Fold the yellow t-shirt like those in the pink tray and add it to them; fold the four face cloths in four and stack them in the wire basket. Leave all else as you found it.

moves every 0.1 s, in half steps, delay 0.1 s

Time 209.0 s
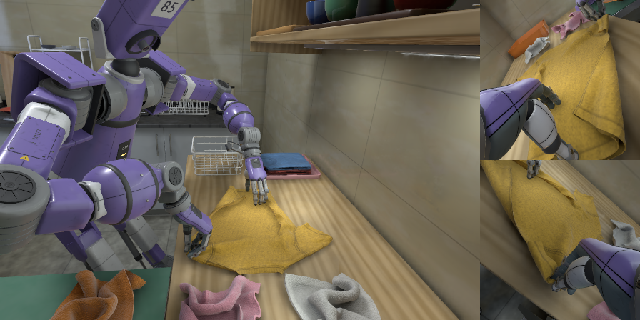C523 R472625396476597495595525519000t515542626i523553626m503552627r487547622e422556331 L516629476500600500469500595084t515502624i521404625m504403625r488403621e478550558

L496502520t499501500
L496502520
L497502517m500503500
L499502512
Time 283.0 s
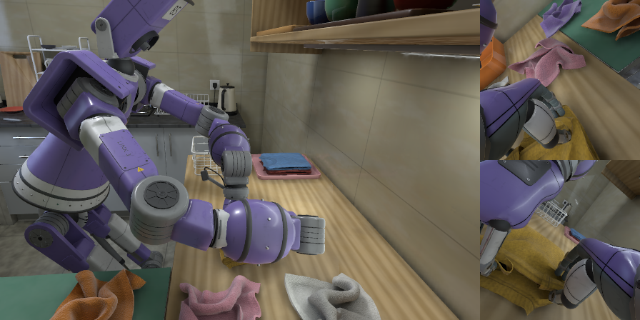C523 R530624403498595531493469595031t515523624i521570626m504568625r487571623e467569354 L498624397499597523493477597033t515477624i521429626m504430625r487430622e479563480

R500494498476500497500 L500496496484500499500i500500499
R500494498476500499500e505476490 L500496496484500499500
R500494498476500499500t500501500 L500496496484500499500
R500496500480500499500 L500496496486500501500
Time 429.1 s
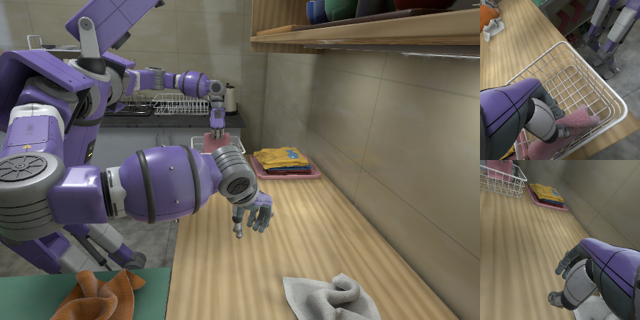C523 R508600385492600506562500579032t515523624i521570625m504570625r487571622e431551333 L474603562495592538487461591004t515469625i522451625m504450626r487453622e406540575

L503514465504500500500
L505514466
L505516466498500499500
L504516468496500500500
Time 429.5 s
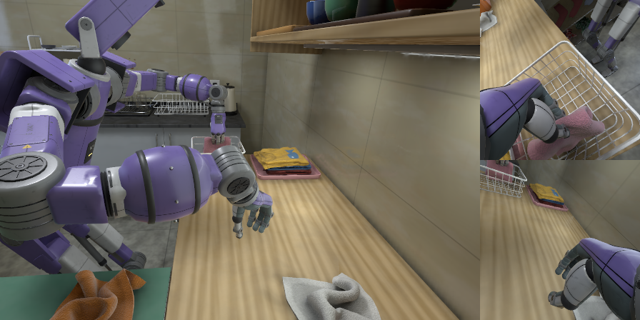C523 R508600385492600506562500579032t515523624i521570625m504570625r487571622e431551333 L475606555494590542488457590004t515469625i522451625m504450626r487453622e409542574

L504516468494500499500
L504518468494500499500
L505520471492500498500
L506522473488500498500
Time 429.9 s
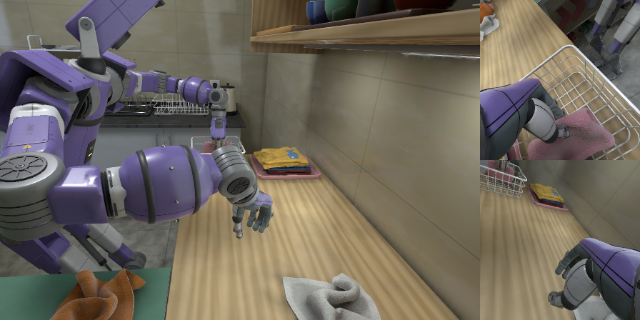C523 R508600385492600506562500579032t515523624i521570625m504570625r487571622e431551333 L476610548494592539487461591004t515469625i522451625m504450626r487453622e411544573

L505522475485500498500
L504522477483500498500
L503524474483500498500
L504526477483500498500
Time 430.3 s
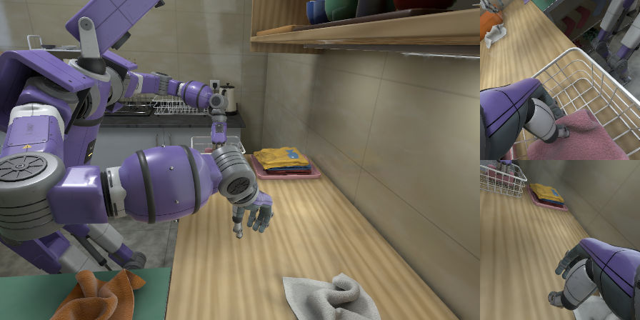C523 R508600385492600506562500579032t515523624i521570625m504570625r487571622e431551333 L477615541496596528487472595004t515469625i522450625m504450626r487453622e412546573

L503526479481500497500
L502524483483498498500
L502522485486498497500
L502520488488500498500
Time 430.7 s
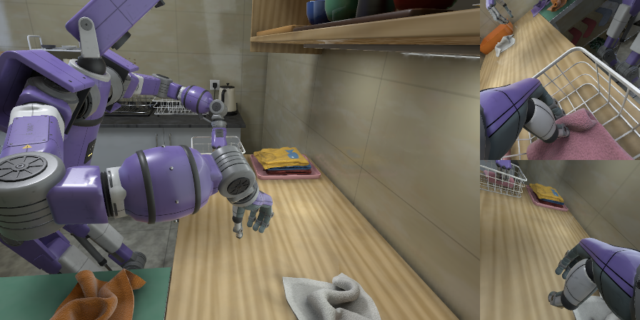C523 R508600385492600506562500579032t515523624i521570625m504570625r487571622e431551333 L478620537497599517486483598004t515468625i522450626m504450627r487453622e412548572

L501518489489500499500
L500514491492500498500
L499512493494500499500
hold
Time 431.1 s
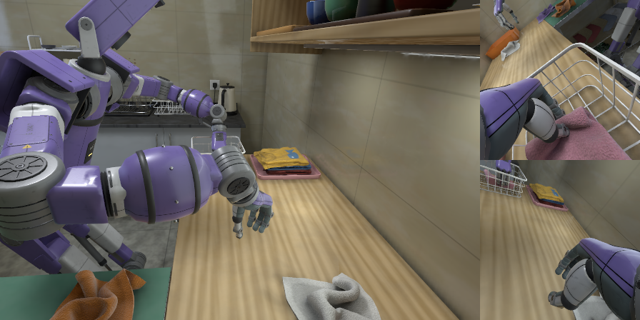C523 R508600385492600506562500579032t515523624i521570625m504570625r487571622e431551333 L478624534499600509486491598003t515468625i522450626m504449627r487453622e412550572

hold
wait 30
Lt506455477i496526486r500500499
Lt504468486i498514493m501505495r500493500
Lt501492496i499494499m500490498r500485500
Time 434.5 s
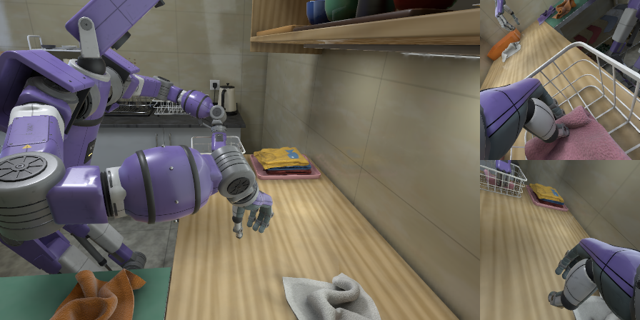C523 R508600385492600506562500579032t515523624i521570625m504570625r487571622e431551333 L478625534499600508486492599004t515468625i524449626m504448627r487450622e412550572

Lt500509500i498482501m500482499r499476501
Lt499513500i496481500m500483499r501483500
Lt500515500i496483498m500486499r501491499
Lt500510500i498493499m500493500
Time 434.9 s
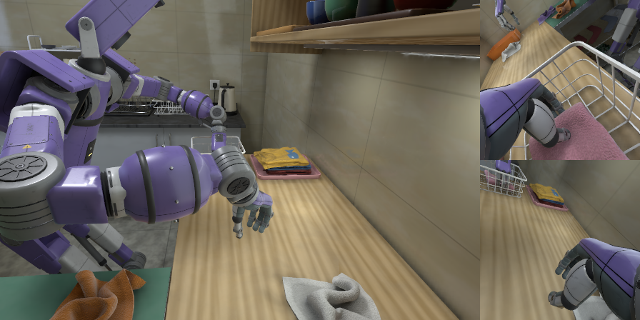C523 R508600385492600506562500579032t515523624i521570625m504570625r487571622e431551333 L478625534499600508486492599029t515475624i522431626m504431625r487429623e412550572

Lt500507500i499499500m500496500
R500500500 Lt500504500
L501498498496502500500t500501500i501502500
L501498498494502499500
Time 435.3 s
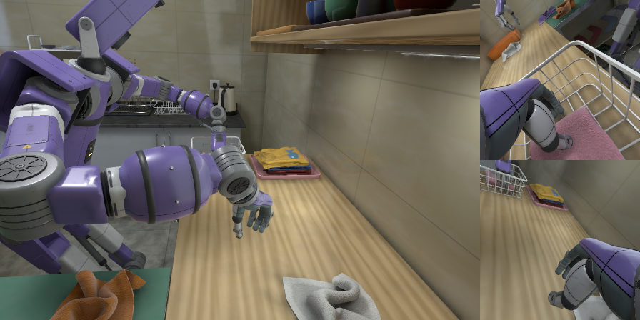C523 R508600385492600506562500579032t515523624i521570625m504570625r487571622e431551333 L478625534499600508486492599041t515483624i520428626m504427625r487428622e412551572

L500498500489500499500t501498500
L500498500488500498500t501497500m500501500
L500496500485500498500t501496500m500502500
L500496500485500498500e497498501
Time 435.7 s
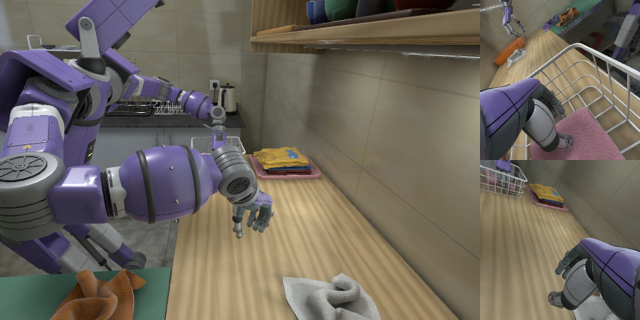C523 R508600385492600506562500579032t515523624i521570625m504570625r487571622e431551333 L479624533500600498486502599038t515481624i521428625m504427625r487428622e412551572

L500498500485500498500t500497500
L502498501486500497500t500497500
L501498498485500498500
L500496500485500498500
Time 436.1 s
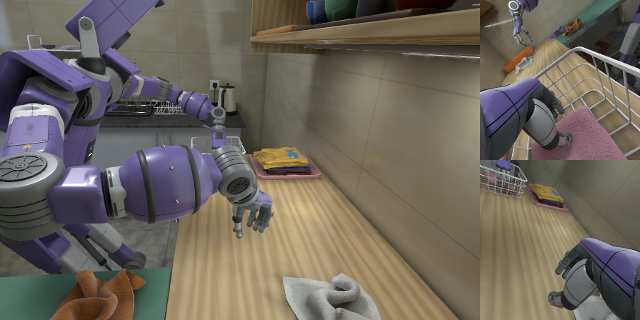C523 R508600385492600506562500579032t515523624i521570625m504570625r487571622e431551333 L479624533502599488486512598035t516478624i521428625m504428625r487428622e411551572

L500496500488500498500t499499500
L500496500492500498500
L501492498
L499482497
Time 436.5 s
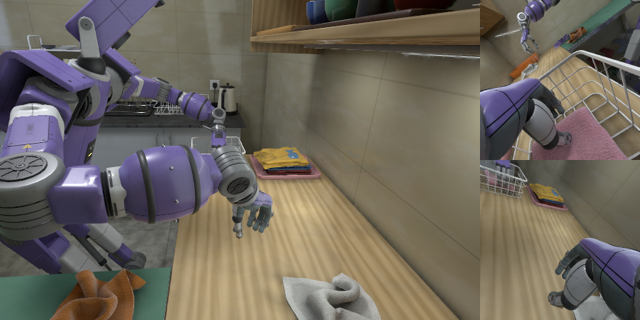C523 R508600385492600506562500579032t515523624i521570625m504570625r487571622e431551333 L479623533503598481487520597034t515477624i521428625m504428625r487428622e411552572

L499470497t500501500
L501460498
L500456500504500502500
L500454500508500502500
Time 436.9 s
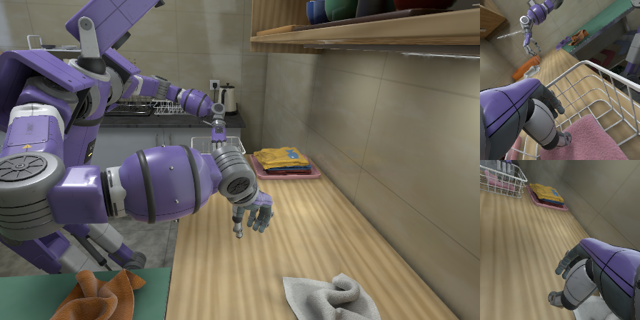C523 R508600385492600506562500579032t515523624i521570625m504570625r487571622e431551333 L479616532503598481486519597035t515478624i521428625m504428625r487428622e410550573

L501454503509500500500
L500452504509500500500
L499452506508500502500
L499454506508500502500
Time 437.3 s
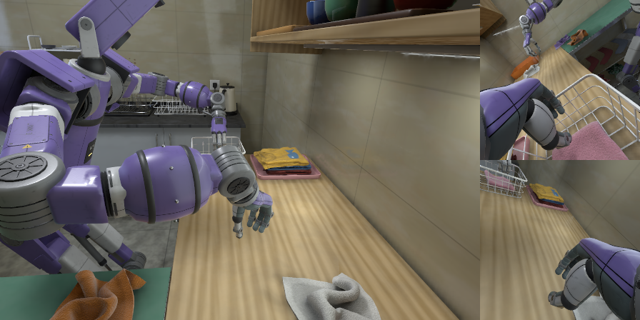C523 R508600385492600506562500579032t515523624i521570625m504570625r487571622e431551333 L479606533502599488486513598035t515478624i521428625m504428625r487428622e408546574

L499458511508500502500
L499462511508500502500
L500470509506500501500
L499478506504500500500
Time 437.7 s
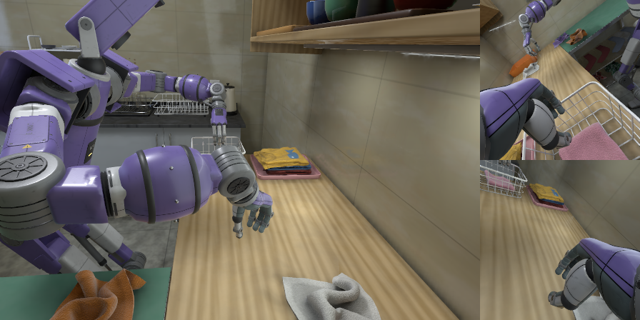C523 R508600385492600506562500579032t515523624i521570625m504570625r487571622e431551333 L478597535501600493486507599035t515478624i521428625m504428625r487428622e407543574

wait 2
L500500500
hold
E497500
E479500
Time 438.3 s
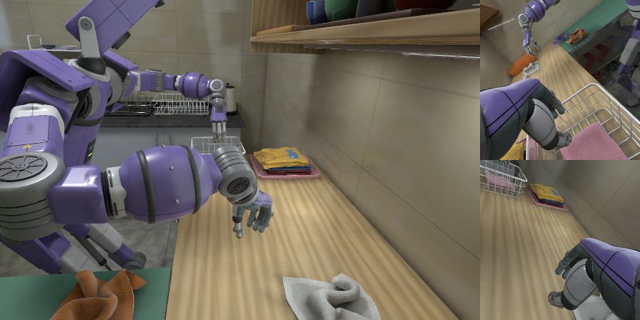C523 R508600385492600506562500579032t515523624i521570625m504570625r487571622e431551333 L478595536501600495486505599035t515478624i521428625m504428625r487428622e406542575

E449500
E416500
E391500
E382500
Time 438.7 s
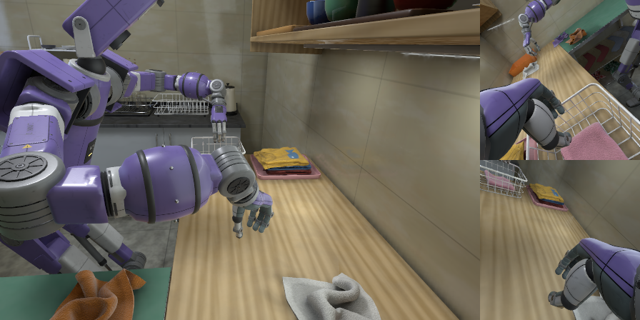C523 R508600385492600506562500579032t515523624i521570625m504570625r487571622e431551333 L478595536501600495486505599035t515478624i521428625m504428625r487428622e406542575

E393500
E421500
hold
hold
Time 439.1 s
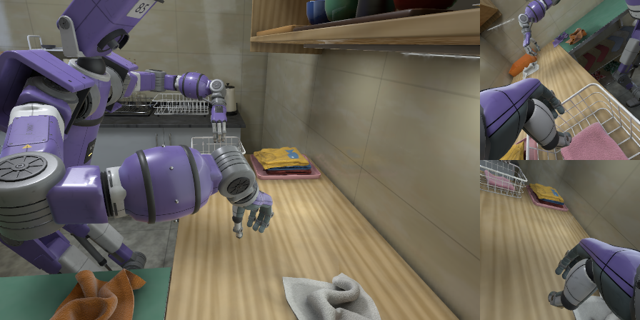C523 R508600385492600506562500579032t515523624i521570625m504570625r487571622e431551333 L478595536501600495486505599035t515478624i521428625m504428625r487428622e406542575

hold
hold
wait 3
R505502497500504500500t500499500i500501500m500501500r500498500 L505492497
R513502493500510500500t500509499i500496500m500498500 L509482492502500500500
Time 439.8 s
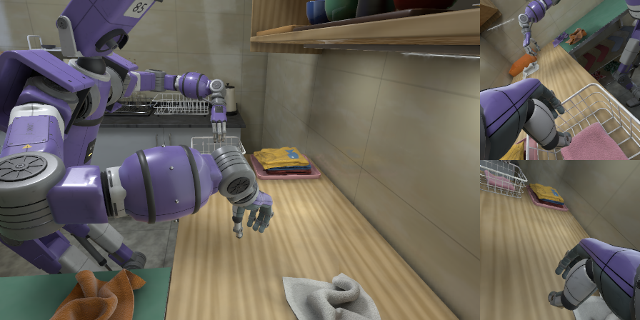C523 R508600385492600506562500579032t515523624i521570625m504570625r487571622e431551333 L478595536501600495486505599035t515478624i521428625m504428625r487428622e406542575

R518506490500516500500t500501500i500500501m500498500 L514474487
R524508489498518498500t500507499i500497500 L517468482502500502500e522492496
R528510488498522498500t502520494i500488497m500493498 L524460477504500501500
R534512485498526498500t500503500i500496499m500499500 L529456470506500501500
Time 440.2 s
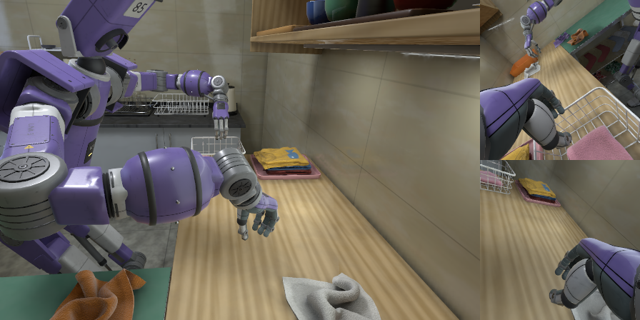C523 R512601383493600506569500572027t515527624i521569625m504569625r487569622e431552334 L481590533500600496486504599035t515478624i521428625m504428625r487428622e409542574

R533516483498530498500t499492502i500504501m500502501 L531468459504498501500
R536518485498532498500 L537478450
R534520487498530498500i500504501 L536492446502496500500
R534520487495530497500 L536498444502494500500
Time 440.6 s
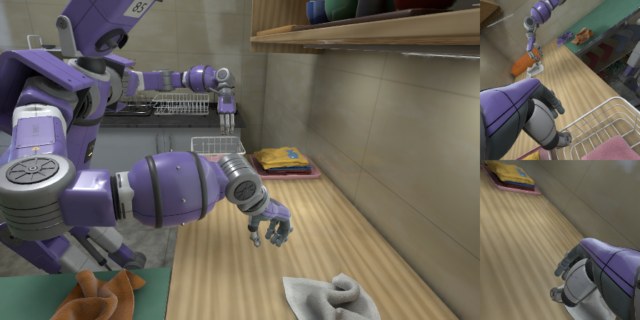C523 R519604380495600506583501555025t515528624i521567625m504568625r487569622e433553335 L487583525500600499485501599035t515478624i521428625m504428625r487428622e418542571

R532522488495532497500 L533500440500494500500
R531522492497532496500 L531502439500494500500
R529524492498530498500 L529504439500494500500
R529526492498530498500 L526502438500494498500e538500478
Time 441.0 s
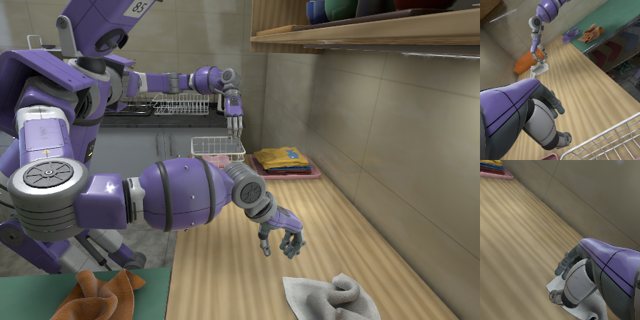C523 R527609377498600504595500532028t515526624i521568625m504569625r487569622e437556338 L496583511499600500480499598035t515478624i521428625m504428625r487428622e430544565

R533532491496530499500 L526502438500494498500e537498479
R539540492495530497500 L524504436500494500500
R538546495495528497500 L522506438500496500500
R530552496496526499500 L521506441498496498500
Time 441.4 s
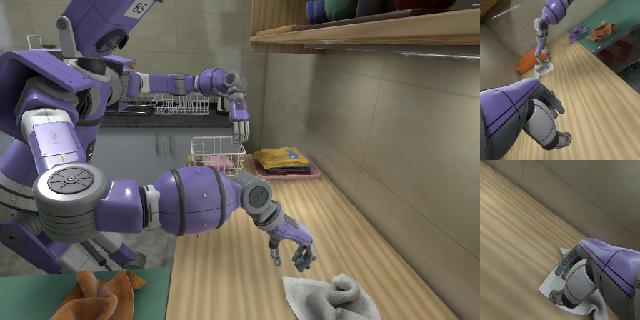C523 R533616376500600502599500514028t515526624i521568625m504569625r487569622e441559342 L500583499500600501477499597035t515478624i521428625m504428625r487428622e436544562

R516548499496516499500e516516521 L517506450498496498500
R506544499498508498500 L512506457500496500500
R500532498 L509504466
R498526500 L507504474
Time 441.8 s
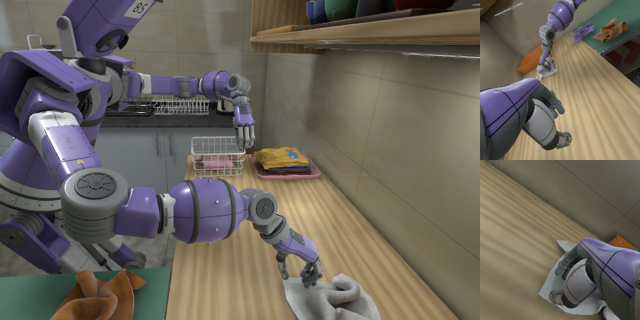C523 R538626375501600500600499500028t515526624i521568625m504569625r487569622e445563347 L504584488500600500474500597035t515478624i521428625m504428625r487428622e443546556

R500514502
L501500496
hold
Rt501500500
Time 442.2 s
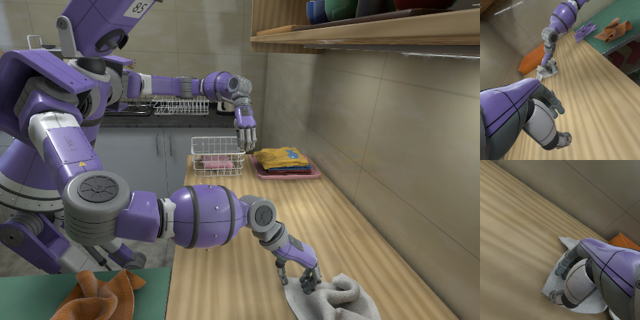C523 R538629375501600500600499500028t514525624i521568625m504568625r487569622e444565347 L505585485500600500474500596035t515478624i521428625m504428625r487428622e445546554

Rt501503500i500498500m500497500r500496500
Rt501505500i500495500m500495500r500494500
Rr500494500
Rt500504500i500495500m500495500r500494500
Rt500504500i500495500m500495500r500494500
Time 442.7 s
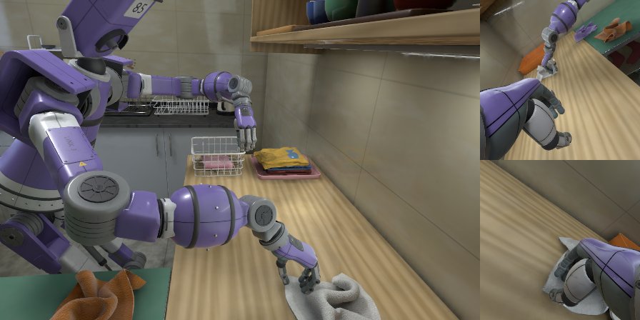C523 R538629375501600500600499500019t515529624i521564625m504564625r487563622e445565347 L505585485500600500474500596035t515478624i521428625m504428625r487428622e445546554

Rt500504500i500495500m500495500r500494500
Rt500504500i500494500m500495500r500494499
Rt500504500i500494500m500495500r500494499
R498504498t500505500i500494500m500495500r500494500
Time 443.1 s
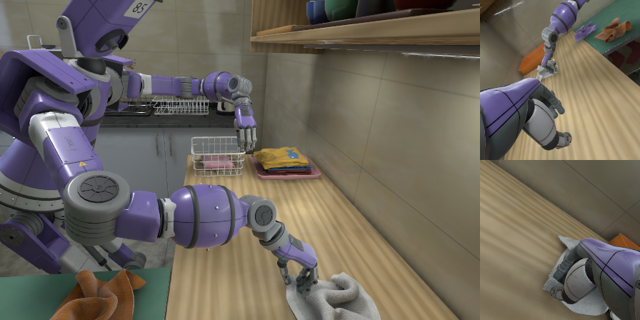C523 R538629375501600500600499500011t515533624i521559626m504558625r487556622e445565347 L505585485500600500474500596035t515478624i521428625m504428625r487428622e445546554

Rt500505500i500494500m500495500r500495500
Rt500505500i500493499m500495500r500495500
Rt500507500i500493498m500495500
Ri500496499m500494499
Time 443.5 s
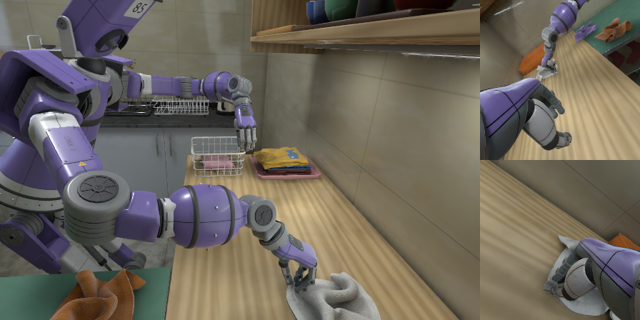C523 R538629375501600500600499500003t515535625i521553626m504553626r487549622e444565347 L505585485500600500474500596035t515478624i521428625m504428625r487428622e445546554

Rt501512496i499492497m500496498
Rt503528488i498482492m501491495
Rt505541478i497474487m502486492
Rt506545474i498471485m502485492
